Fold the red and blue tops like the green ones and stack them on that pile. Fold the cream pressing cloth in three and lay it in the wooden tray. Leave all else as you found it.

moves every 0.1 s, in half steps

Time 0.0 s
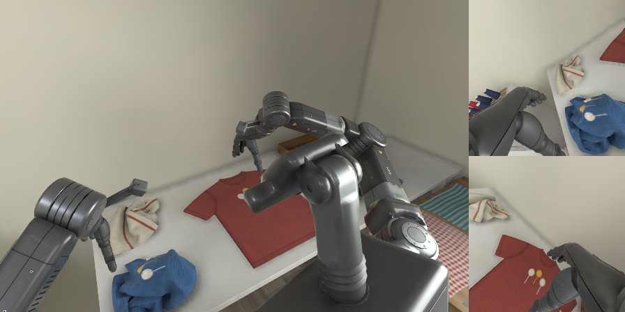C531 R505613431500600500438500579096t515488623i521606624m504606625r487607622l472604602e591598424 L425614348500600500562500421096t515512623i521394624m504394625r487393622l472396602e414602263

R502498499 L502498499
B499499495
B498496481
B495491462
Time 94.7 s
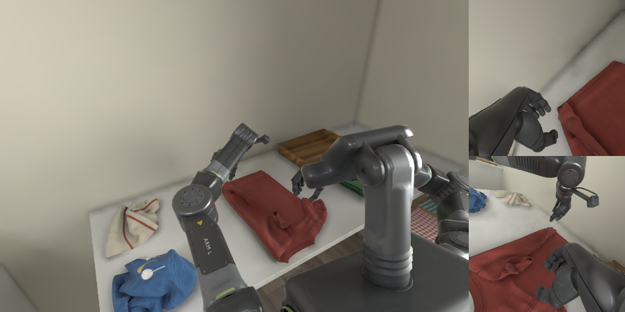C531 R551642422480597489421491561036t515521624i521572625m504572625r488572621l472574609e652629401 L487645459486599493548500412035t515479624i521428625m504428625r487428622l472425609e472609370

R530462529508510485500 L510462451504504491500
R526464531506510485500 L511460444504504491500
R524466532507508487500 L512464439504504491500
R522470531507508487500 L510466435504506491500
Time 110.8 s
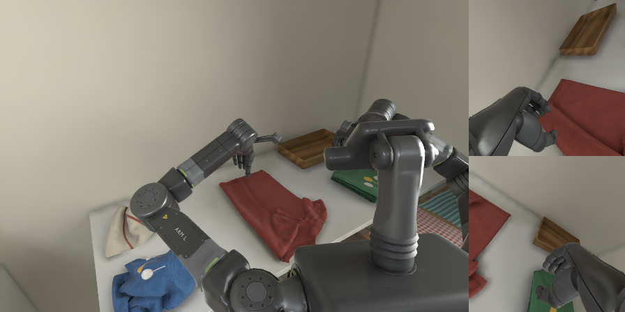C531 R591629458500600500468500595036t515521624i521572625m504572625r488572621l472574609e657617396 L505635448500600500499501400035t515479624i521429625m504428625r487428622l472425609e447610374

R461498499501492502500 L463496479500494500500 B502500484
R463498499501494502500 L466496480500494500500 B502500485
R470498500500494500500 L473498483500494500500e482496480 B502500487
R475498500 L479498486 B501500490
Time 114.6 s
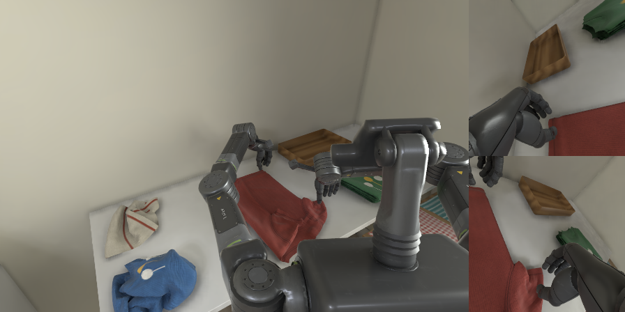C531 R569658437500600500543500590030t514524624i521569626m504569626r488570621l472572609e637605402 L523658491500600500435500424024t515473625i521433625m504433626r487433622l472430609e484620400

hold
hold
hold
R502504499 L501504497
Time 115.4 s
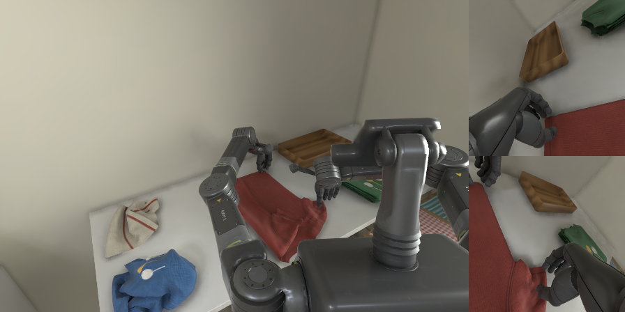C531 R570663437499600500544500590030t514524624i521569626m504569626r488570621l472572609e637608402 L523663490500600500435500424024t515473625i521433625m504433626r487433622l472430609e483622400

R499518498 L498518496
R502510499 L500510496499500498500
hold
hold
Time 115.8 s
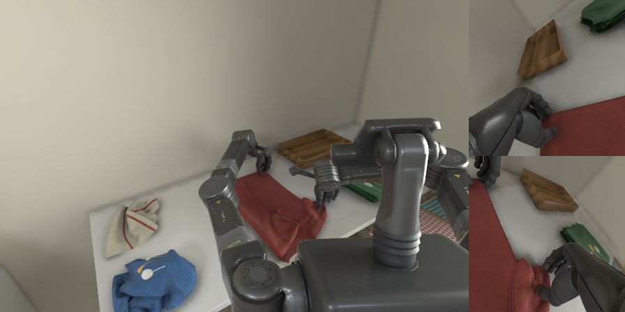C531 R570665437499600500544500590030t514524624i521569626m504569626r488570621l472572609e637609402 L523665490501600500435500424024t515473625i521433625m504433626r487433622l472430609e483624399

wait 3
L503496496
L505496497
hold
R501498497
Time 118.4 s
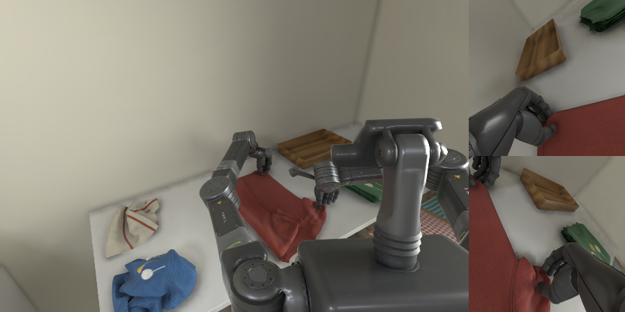C531 R570666437499600500544500590020t515529624i521565625m504563625r488563621l472565609e637610402 L524666490501600500435500424014t515469624i521439625m504440625r487441622l473437609e484625400

Rt500504500i500497500m500496500r500495500l500494500 Lt500495500i500505500m500505500r500505500l500504500
Rt500504500i500497500m500496500r500495500l500494500 Lt500495500i500505500m500505500r500506500l500504500
Rt500504500m500496500r500495500l501494500 Lt500494500i500505500m500505500r500506500l500505500
Rt500505500i500497500m500496500r500495500l501494500 Lt500494500i500505500m500505500r500506500l500505500
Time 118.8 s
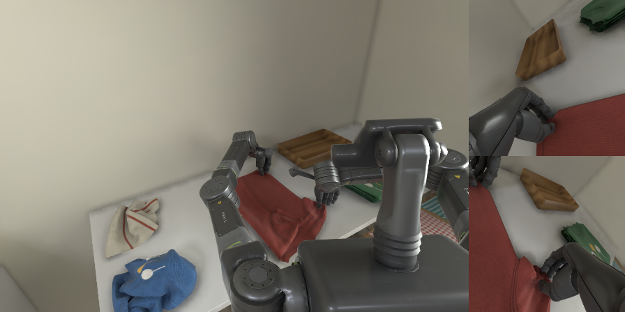C531 R570666437499600500544500590011t514533624i521561625m504557625r488557622l472557609e637610402 L524666490501600500435500424003t515464625i521445626m504447626r487449622l472444609e484625400

Rt500505500i500497500m500496500r500495500l500494500 Lt500494500i500505500m500505500r500505499l500505500
Rt501505500i500497501m500495500r500495500l500495500 Lt500493500i500506500m500506500l500505500
Rt501505500i500497501m500495500r500495500l500495500 Lt501496499i500506499r500501500l500505500
Rt501505500i500496500m500495500r500495500 L499504498t501489497m500504498
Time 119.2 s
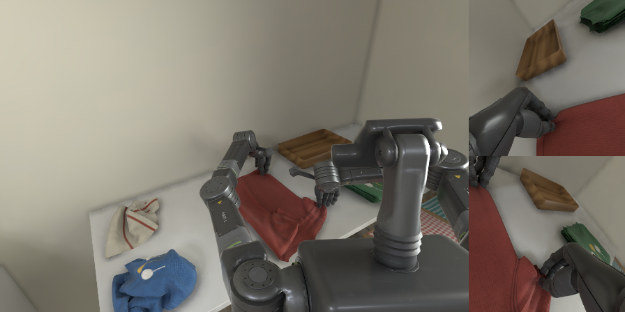C531 R570666437499600500544500590003t515538625i521558626m504552625r488551622l472551610e637610402 L524666490501600500435500424000t514463626i521448626m504450627r487453621l472449609e484625400

R501504497t500506500i500494500m500495500r500496500 Lt503473490i499513495m501508496
Rt500506500i500494500m500495500r500497500 Lt505461481i498519491m501511493
Rt500507499i500494499 L498502496t505457478i497521490m501513493
R501504497t500503499i500493499
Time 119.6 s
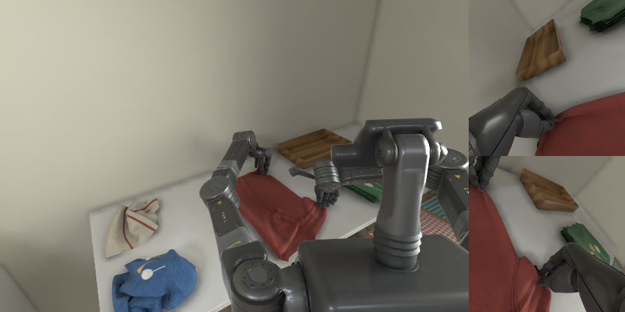C531 R570666437499600500544500590000t515540626i521554626m503550627r488547622l472549609e637610402 L523666490501600500435500424000t515460625i522448626m505451626r487453622l472451609e484625400

Rt501511497m501495498 L501502497m502511494
Rt502525490i499487495m501492495 L501502497
R501502497t504537481i498481491m502488493
Rt505541478i497478489m502487492
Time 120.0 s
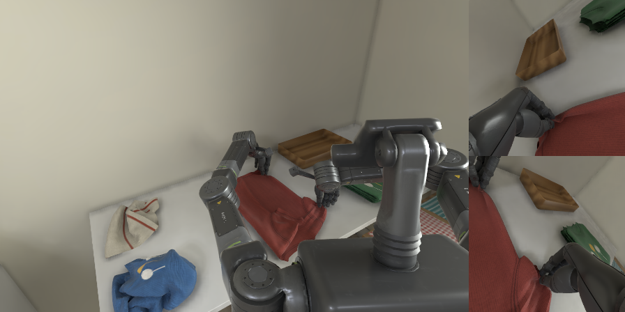C531 R570666437499600500544500590000t514542625i521553626m502548626r488547622l472549609e637610402 L524666490501600500435500424000t515459625i522448626m502452625r487453622l472451609e484625399

R501504497t505539479m503488493 L499504498
R501504497
hold
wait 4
R498492496 L498500496502502499500
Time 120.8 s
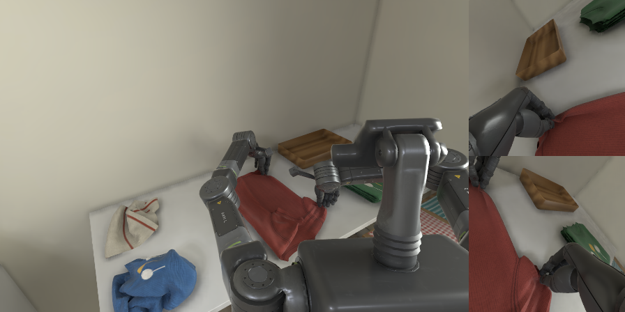C531 R570666437499600500544500590000t515542625i521553626m502548626r488547622l472549609e637610402 L524666490501600500435500424000t515459625i522448626m502452625r487453622l472451609e484625400

R495482496501498497500 L498494496504502498500
R493472492503498496500 L497490495505500497500
R493466490 L497486495507500496500
R490464490504500498500 L496484493507500496500
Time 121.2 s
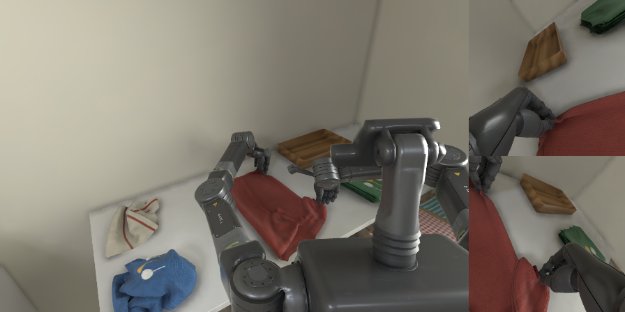C531 R569661436501600501543498590000t515542625i522553626m502548626r488547622l472549609e636607402 L523665490503600503434504425000t515459625i522448626m502452625r487453622l472451609e480626398

R490466490504500498500e483468498 L496484493506500494500
R486466487505500497500e482456496 L494486494506500494500
R482468484e478458496 L492484493508500493500
R476468481504500498500e473460496 L493484492508500493500
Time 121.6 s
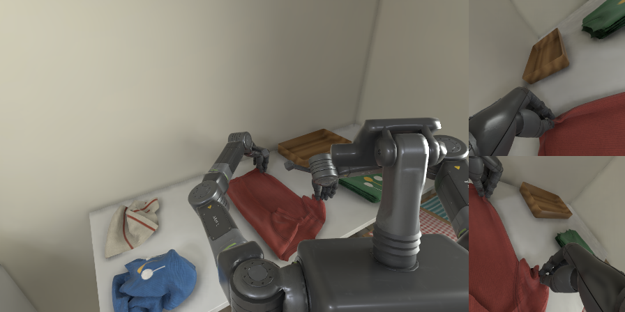C531 R565655434502600504543495590000t515542625i522553626m502548626r488547622l472549609e632600402 L522662489507599508435510425000t515459625i522448626m502452625r487453622l472451609e476626397

R474466478504500498500e467454493 L491484491508500493500
R470466473505500497500e465460494 L490486490508500493500
R466468471505500497500e461470496 L487484489508500493500
R462474468505500497500e451470494 L485486490508500493500
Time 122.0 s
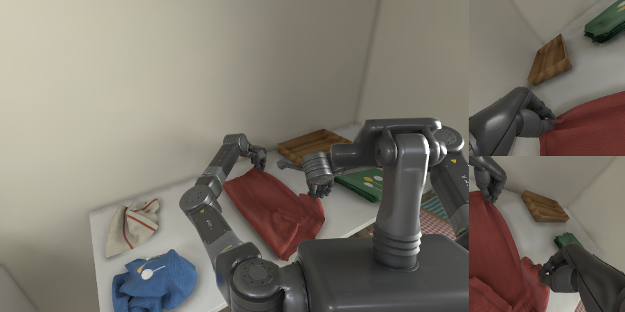C531 R560649430504600507543492590000t515542625i522553626m502548626r488547622l472549609e626592401 L520660488510599513435516426000t515459625i522448626m502452625r487453622l472451609e470628394

R460474467504500498500e451462490 L485486490508500493500
R456476465505500497500e447468490 L484488488508500493500
R455482463e448490496 L483492486507500492500
R454490461506500499500e445504500 L484492488509500491500
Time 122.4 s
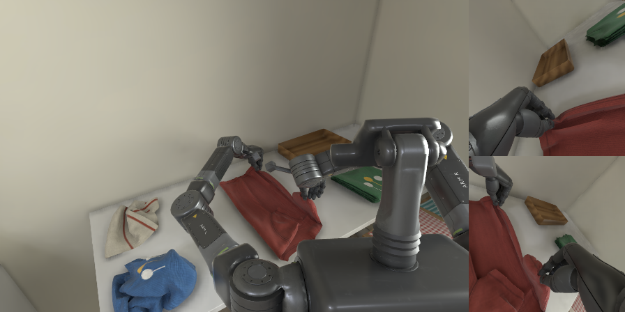C531 R550645423506599510543488590000t515542625i522553626m502548626r488547622l472549609e615586399 L516658486516597518437524427000t515459625i522448626m502452625r487453622l472451609e465630391

R454496461506500499500 L483494489510500493500
R454500461 L484498488510500493500
R455500463505500497500 L483494489510500493500
R457504462505500497500 L484498488508500493500
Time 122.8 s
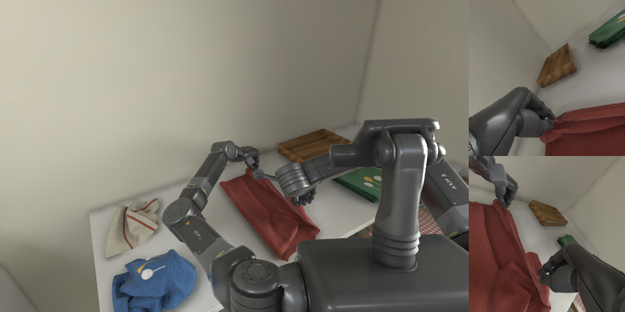C531 R541645416508599514543484589000t515542625i522553626m502548626r488547622l472549609e605586398 L513657485521595524438532428000t515459625i522448626m502452625r487453622l472451609e459633387

R459508463505500497500 L487498489508500493500
R462514468504500500500 L487502489508500493500
R466520471504498500500 L488504491510500493500
R471524475505498497500 L489506492508500493500
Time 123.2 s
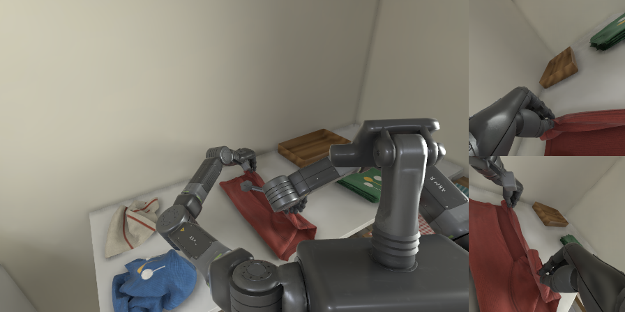C531 R534649410508598517542481589000t515542625i522553626m502548626r488547622l472549609e595588396 L510658483525592530440539430000t515459625i522448626m502452625r487453622l472451609e455636383

R477526478505500497500 L492506493508500493500
R482526483 L494506494508500493500
R487528484504500500500 L494510494508500493500
R489528488504500498500 L497510495506500494500
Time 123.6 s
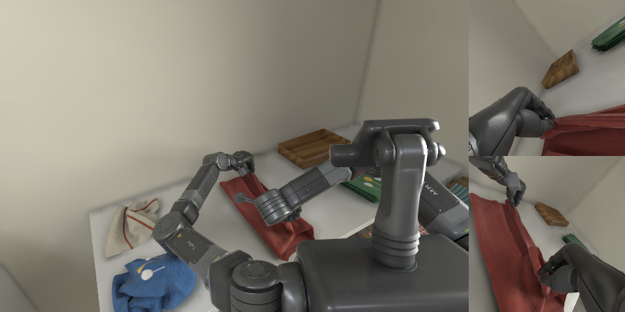C531 R530653407510598520542478588000t515542625i522553626m502548626r488547622l472549609e588590395 L509660483529590534441544432000t515459625i522448626m502452625r487453622l472451609e453640380

R493528490504500498500e479534503 L497508495506500494500
R494528494504500498500e487548509 L500508496506500494500
R496528493504500500500 L500508496506500494500
R499518494 L501506497
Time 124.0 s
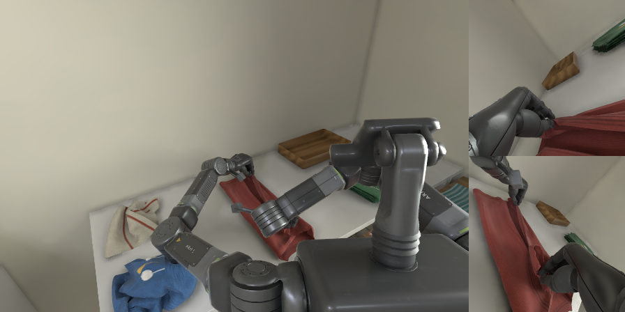C531 R529659406511597522542475587000t515542625i522553626m502548626r488547622l472549609e584597396 L509662482532587537443549434000t515459625i522448626m502452625r487453622l472451609e452642378

hold
hold
hold
R502498499
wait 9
Rt505537480i498478490m503489494 Lt505462480
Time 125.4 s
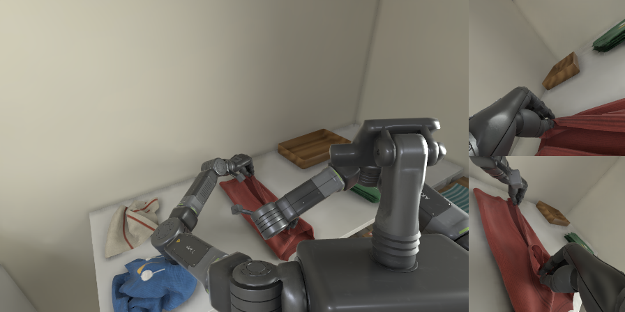C531 R529660406511597523542475587000t515542625i522553626m502548626r488547622l472549609e584598396 L508662482532587538443550434000t515459625i522448626m502452625r487453622l472451609e452643377

Rt503525488i498487494m502496496r499506501l499506501 Lt504474488i498513494m502503497r500494501l499494501
Rt501500497i500505498m501513500r499517502l499513501 Lt501499497i499495499m502489500r499484501l499484501
Rt500480500i500516500m500518500r499519500l499521500 Lt500518500i499484500m500478501r500477500l500478500
Rt500476500i500516500m501521500r500520500l499519499 Lt500523500i499481499m501483500r500480500
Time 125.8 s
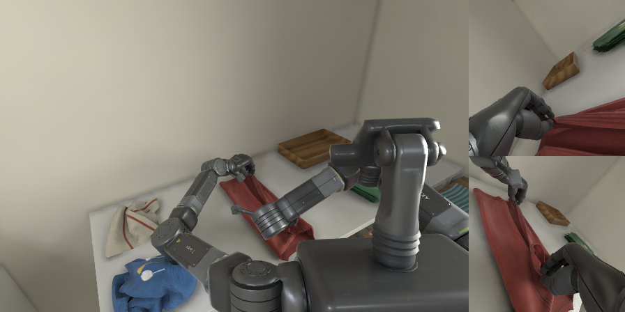C531 R529660406511597523542475587004t515540623i521559625m503559626r487561623l471561610e584598396 L508662482532587538443550434003t515460623i522442626m503441626r487439623l471437610e452643377

Ri500515500r501510499l501512499 Lt500521500i499483499m501486499r501490499
Rt500492500i500506499m500506499r501506499l502506499 L504498498t500508499i499493499m501494499r500496499l501495500
Rt500499500i500501499 Lt500501500r500499499l501497500
Lr500499500
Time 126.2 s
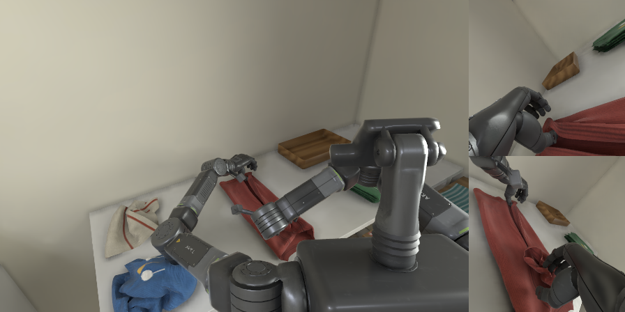C531 R529660406511597523542475587036t515521624i521572625m504572625r487572622l473574609e584598396 L509662482532587538443550434036t515479624i521427625m504428625r487428621l472427610e452643377

Rr500501500 L502496499
hold
hold
hold
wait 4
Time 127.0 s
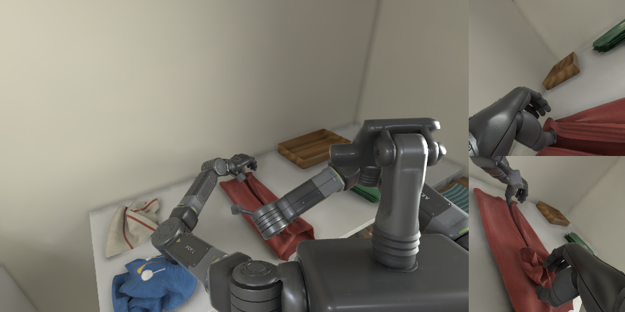C531 R529660406511597523542475587035t515522624i521572625m504572625r487572622l473574609e584598396 L509662482532587538443550434035t515478624i521428625m504428625r487427622l473426609e452643378

R502490499496500502500 L505490497496502505500
R502480499495500503500 L507482496490502510500
R504472500491500505500 L509472495485500515500
R505468502489500506500 L509470495482500517500
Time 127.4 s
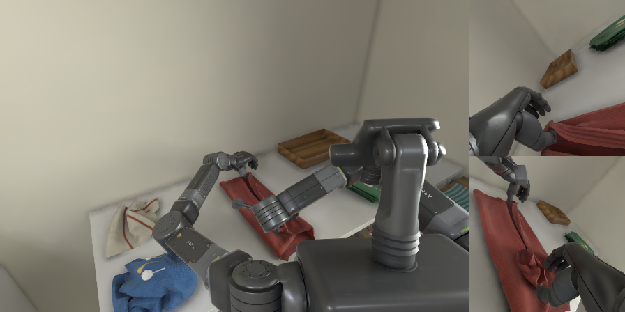C531 R529657406509598519542479588035t515522624i521572625m504572625r487572622l473574609e586597396 L509659482527591531440541431035t515478624i521428625m504428625r487428622l473426609e453639380

R507466505487498505500 L511466494478500519500
R512462509485496506500 L512464493476500520500
R518460517485492506500e548474508 L513460491476498522500
R527460524486492508500e555462504 L515462490476500522500
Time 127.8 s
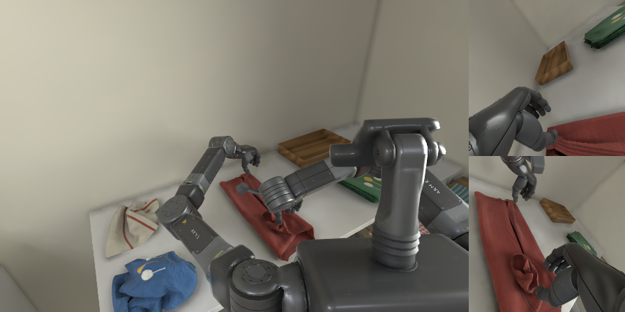C531 R531650408505599509540490591035t515522624i521572625m504572625r487572622l473574609e593593398 L511653480514598516436521426035t515478624i521428625m504428625r487428622l473426609e457630386

R529464528488492507500e552468504 L514464488477500521500
R530468529488494507500 L512470489480500518500e532454526
R527474529488494504500 L512476489484500516500
R525474525493496504500 L511476492486500512500
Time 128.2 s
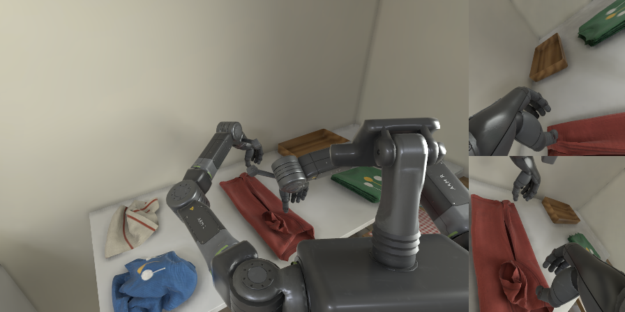C531 R536644414501600501536498593035t515522624i521572625m504572625r487572622l473574609e604588399 L512648478502600503434504425035t515478624i521428625m504428625r487428622l473426609e463621391

R517486514495496503500 L508486493490500507500
R509492504498498501500
hold
R501498497
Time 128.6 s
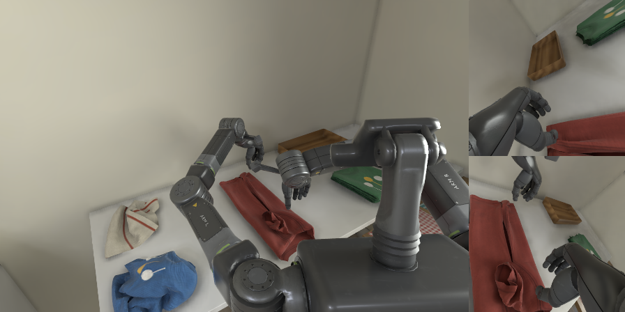C531 R537643415500600500535500594035t515522624i521572625m504572625r487572622l473574609e607588399 L513647478500600500434500425035t515478624i521428625m504428625r487428622l473426609e465619392

hold
R504498500500498500500 L501496497501500502500t500506500i500494500m500494500r500494500l500493500
R506498503500492500500e513494500 L496498497499500503500t500507500i500493500m500493500r500493500l500492500
R507500505500486500500e520490498 L490498499496500505500
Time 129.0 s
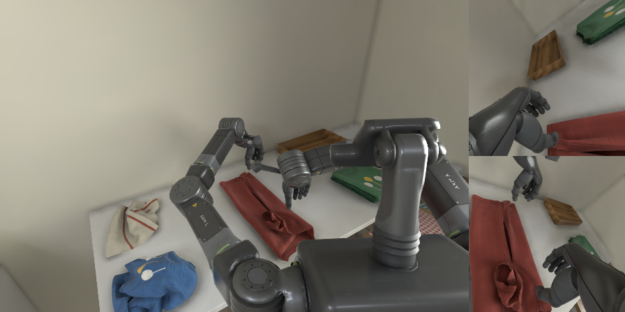C531 R538643416500600500532500595035t515522624i521572625m504572625r487572622l473574609e608588399 L512647478499600499434499425046t515483624i521422625m504422625r487422622l472419610e465618392

R509500504500480500500 L487500498496500505500r500497500
R509502504500478500500 L487500498496500505500
R510504506501476502500 L487504498494500506500
R508508507501474502500 L487506498492500507500
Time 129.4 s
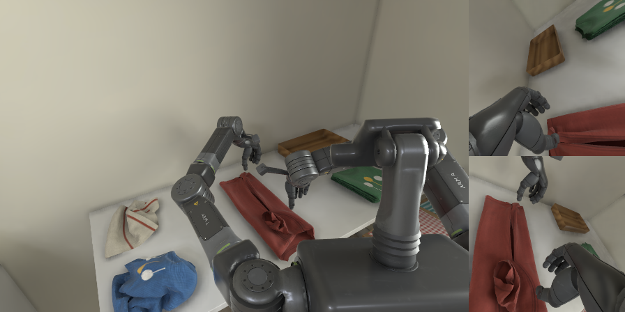C531 R539644417500600500517500598035t515522624i521572625m504572625r487572622l473574609e613587399 L509648477496600495435494425049t515485624i521421625m504421625r487420622l472418609e466617393

R508510507500470500500 L487508498492500507500
R507512505500468500500 L487512498493500508500
R506516503500468500500 L487514498493498508500
R505518502501468502500 L489516497491500509500
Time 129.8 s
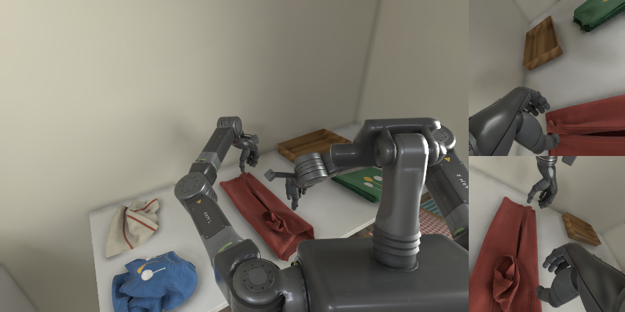C531 R540647418501600500496500600035t515522624i521572625m504572625r487572622l473574609e619589400 L506651477491599490435487425049t515485624i521421625m504421625r487420622l472418609e468617394

R504522503500468500500 L492518498490500507500
R503522501500470500500 L495518498492500507500
R503524501500472500500 L496518497494498506500
R501528497501476502500 L498522496
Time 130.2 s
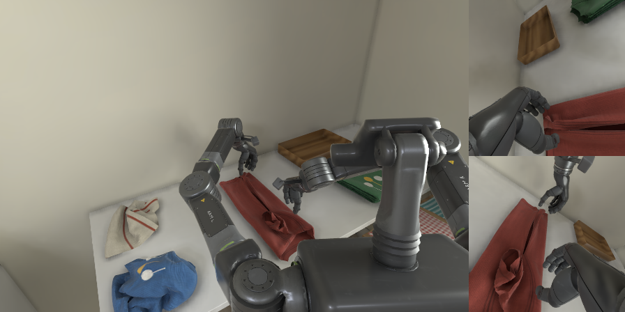C531 R540652419501600500476500597035t515522624i521572625m504572625r487572622l473574609e625593401 L505655477487598485436480426049t515485624i521421625m504421625r487420622l472418609e471617395

R501534497501480502500 L498526496499500503500
R498540496500484500500 L498528496
R498542496500486500500 L500526496
R494532494500488500500 L500520496
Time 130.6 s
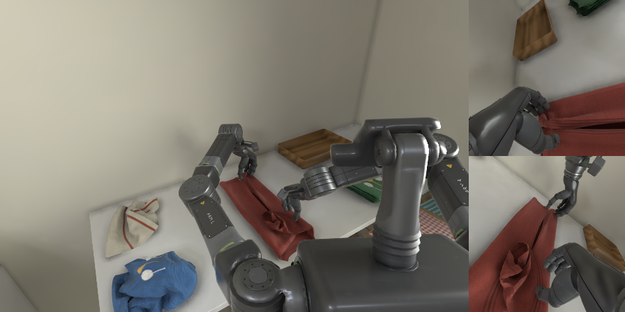C531 R540660419501600500466500594035t515522624i521572625m504572625r487572622l473574609e627598402 L504661477486598485436479426049t515485624i521421625m504421625r487420622l472418609e471620395

R493516492 L498510496
R488502491500496500500 L495500496
R484498488 L494496494
R482498487500498500500 L493496492
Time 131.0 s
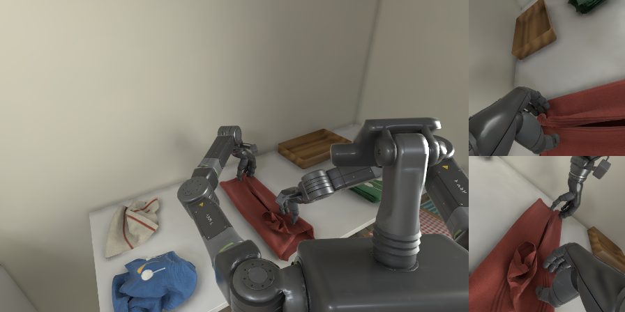C531 R537662417501600500463500593035t515522624i521572625m504572625r487572622l473574609e625600403 L503662476486598485436480426049t515485624i521421625m504421625r487420622l473418609e469621394

R482498487501496502500 L492496493
R479498486 L492496493
R475498484500496500500 L491496491
R473498483500496500500 L491496491
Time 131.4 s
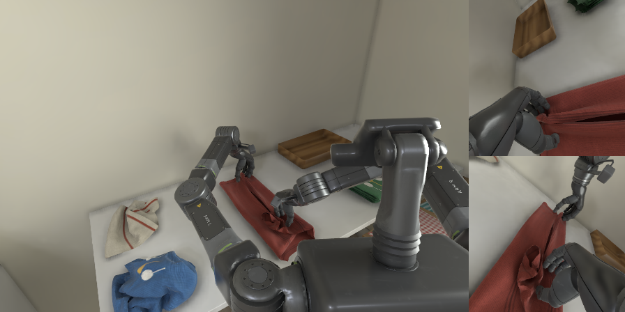C531 R532662415500600500461500592035t515522624i521572625m504572625r487572622l473574609e621600403 L501661475486598485436480426049t515485624i521421625m504421625r487420622l472418609e468621393

R472498481500496500500 L488496491
R472498481500496500500 L488498491
R471498479500494500500 L488498491
R470498482 L488496491
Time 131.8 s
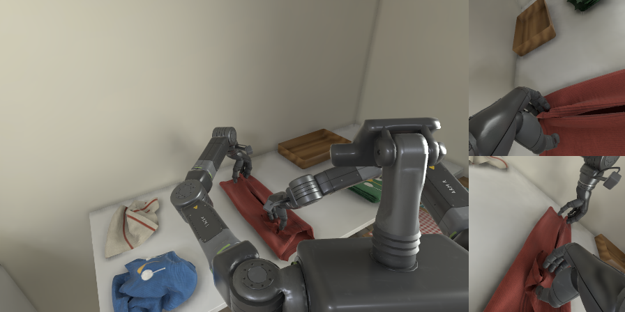C531 R526662411501600500457500590035t515522624i521572625m504572625r487572622l473574609e615600403 L498661474486598485436480426049t515485624i521421625m504421625r487420622l472418609e465622392

R469498480501494502500 L488496491
R472498481 L486496492
R474498482500494500500 L489498492
R475498484 L491496491
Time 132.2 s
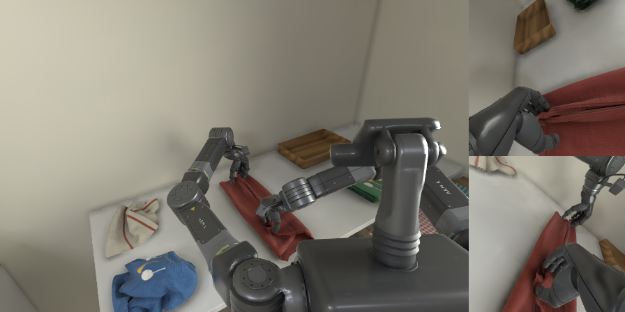C531 R521662408501600500454500589035t515522624i521572625m504572625r487572622l473574609e609600403 L496661473486598485436480426049t515485624i521421625m504421625r487420622l473418609e463622391

R476498486500496500500e478514501 L492496493
R478498485e481522503 L492496493e494494497
R482498487501496502500e486528503 L493496495
R484498488e488524502 L494496494
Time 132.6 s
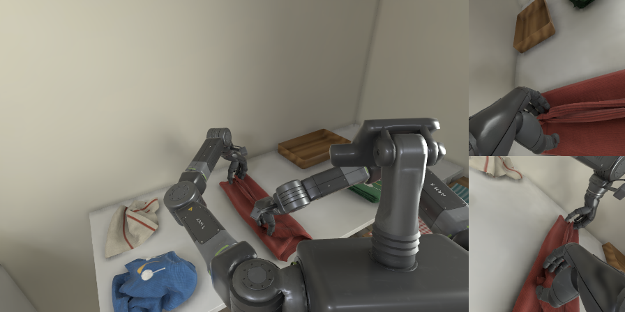C531 R516662406500600500453500588035t515522624i521572625m504572625r487572622l473574609e605603403 L494661472486598485436479426049t515485624i521421625m504421625r487420622l473418609e461621390

R484498488500496500500e488524502 L494496494
R488490491e489516501 L494490494502498499500
R497474495 L497474495506494494500
R503458496 L499458494511492492500
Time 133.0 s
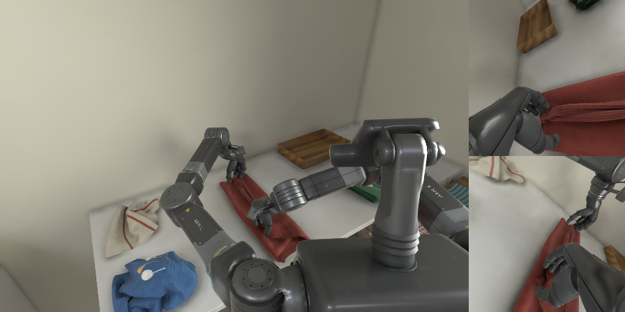C531 R514659405500600500451500587035t515522624i521572625m504572625r487572622l473574609e603606403 L493659471489598487438483424049t515485624i521421625m504421625r487420622l472418609e459621388

R505450497e504470495 L499452489513488491500
R507448496500498500500e511462494 L497450486511486492500
R511448499500496500500e515462494 L498452483510484493500
R521450500500494500500 L497452474508482493500
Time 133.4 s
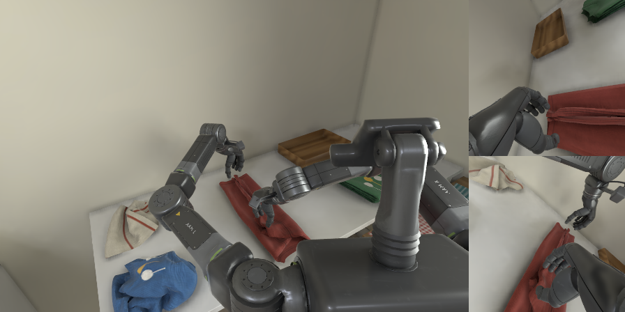C531 R515651404500600501450500587035t515522624i521572625m504572625r487572622l473574609e605599402 L492651469494600493443491418049t515485624i521421625m504421625r487420622l472418609e453619384

R530450502500490500500 L496452463507480496500
R543450504500490500500 L495450448505480497500
R553450505498488501500 L494452435504478498500
R563456507500490500500 L495458423504478498500
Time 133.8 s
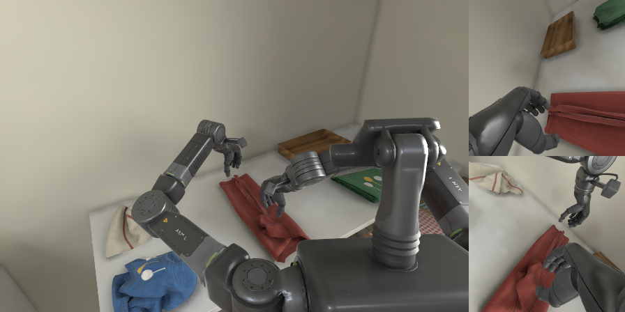C531 R524641405500600500444500583035t515522624i521572625m504572625r487572622l473574609e614594402 L491641459498600497457496410049t515485624i521421625m504421625r487420622l472418609e445617376

R568462508500490500500 L495462419504480498500
R569472510500492500500 L494470417504482498500
R565478510500492500500 L496478420504484498500
R562486510500492500500 L496484425502486499500e468490449
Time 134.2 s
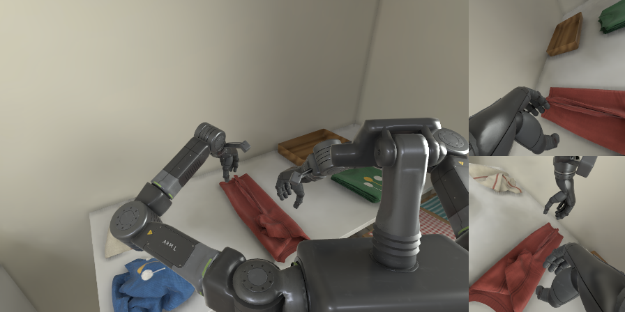C531 R537636408500600501439500579035t515522624i521572625m504572625r487572622l473574609e629594401 L490636444499600500468500405049t515485624i521421625m504421625r487420622l472418609e437616365

R557488508500494500500 L497486431502488499500
R546492505500496500500 L498490446501492497500
R526496502 L500494470
hold
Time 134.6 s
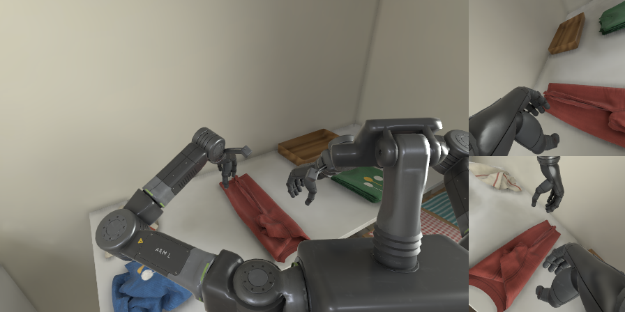C531 R544635409500600501437499578035t515522624i521572625m504572625r487572622l473574609e638595399 L489635435500600501473501404049t515485624i521421625m504421625r487420622l472418609e432615358

L502498499498500501500
hold
hold
hold
hold
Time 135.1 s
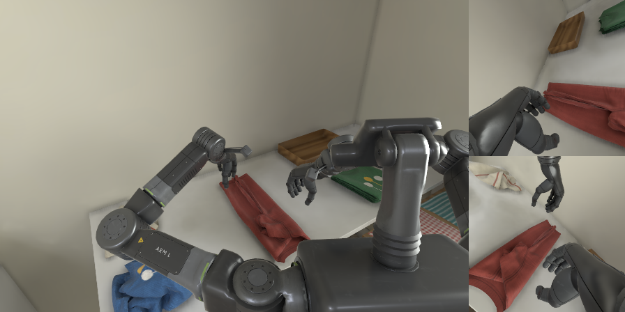C531 R544635409500600501437500578035t515522624i521572625m504572625r487572622l473574609e638595399 L489635435500600500473500404049t515485624i521421625m504421625r487420622l472418609e433615358

R500498496500506500500t500497500i500503500m500504500r500504500l500504500 L506496506500504500500t500499500r500504500l500504500
R500498496500514500500 L508498511500508500500t501490499i500504500m500502500
R499498494500520500500r500503500 L511498517500510500500t500497500i500502500r500502500l500501500
R499498494500522500500 L510498515500510500500t500494499i500503500r500501500l500501500
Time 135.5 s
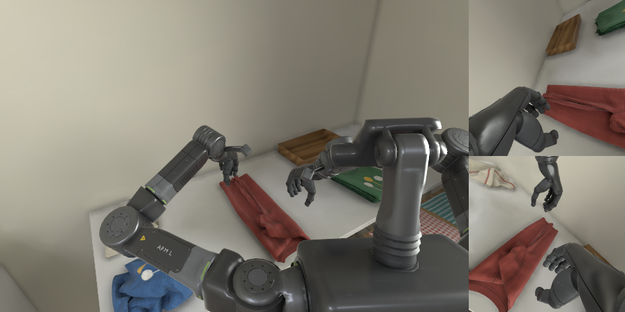C531 R543635408500600500445500583041t515519624i521575625m504576625r487576622l473578609e636594399 L490635438500600500468500405041t515480624i521423625m504423625r487423622l472421609e434615360

R499498494500522500500 L513498516500510500500t501483496i500509499m500506499
R499498494500524500500 L513498516503510501500t500499500i500501500m500501500
R499500494500526500500 L512500518503512501500t500506501m500501500
R496500493500526500500 L513500520500512500500m500499501
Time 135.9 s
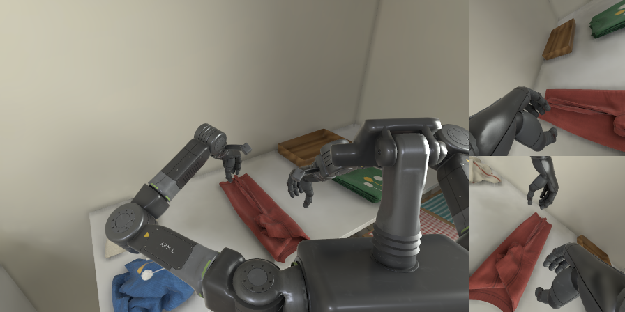C531 R543635407500600500459500591042t515519624i521575625m504576625r487576622l473578609e632591399 L492635441500600501461501408037t515478624i521425625m504425625r487424622l472422609e435616363

R495500491500528500500 L514500522500514500500
R495500491500530500500 L514500522500514500500
R497502490500534500500 L514502522500516500500
R495502491500536500500 L514504522500516500500
